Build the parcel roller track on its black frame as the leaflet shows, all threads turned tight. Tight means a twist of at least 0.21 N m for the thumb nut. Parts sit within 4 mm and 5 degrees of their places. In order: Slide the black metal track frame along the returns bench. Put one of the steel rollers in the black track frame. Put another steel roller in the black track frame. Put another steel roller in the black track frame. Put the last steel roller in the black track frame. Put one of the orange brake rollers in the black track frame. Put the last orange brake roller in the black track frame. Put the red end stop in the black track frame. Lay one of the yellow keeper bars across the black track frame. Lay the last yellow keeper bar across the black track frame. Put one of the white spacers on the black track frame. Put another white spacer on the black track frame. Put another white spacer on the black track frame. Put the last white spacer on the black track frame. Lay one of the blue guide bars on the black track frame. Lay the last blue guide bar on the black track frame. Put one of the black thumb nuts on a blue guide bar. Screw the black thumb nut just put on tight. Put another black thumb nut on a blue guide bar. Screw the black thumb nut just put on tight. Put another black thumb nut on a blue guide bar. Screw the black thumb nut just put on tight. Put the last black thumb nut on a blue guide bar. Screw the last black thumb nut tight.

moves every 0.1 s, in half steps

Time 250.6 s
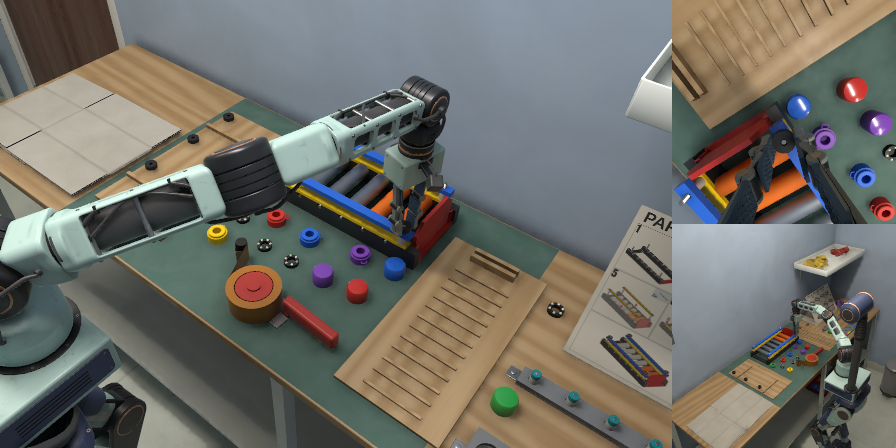C545 R536706459499600501411499454027e469629403

R500498498498616500500e496496504
R500498498498614500500
R500498498498616500500
R500498498498616500500
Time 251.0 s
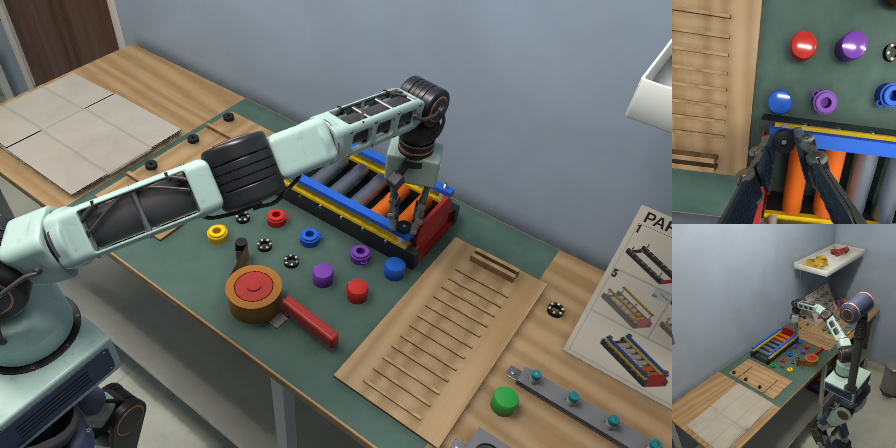C545 R536706459499600501408498538027e468628404

R500498498498614500500
R498498498498614500500e496494504
R498498498500614500500
R498498498500616500500
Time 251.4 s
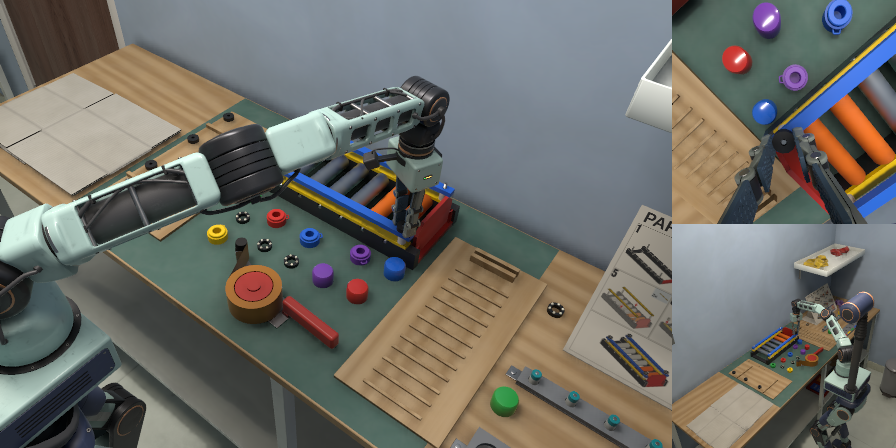C545 R536706459499600501469498595027e467626405

R498498498500614500500
R498498498500612500500
R498498498500614500500
R498498498500614500500e498496508
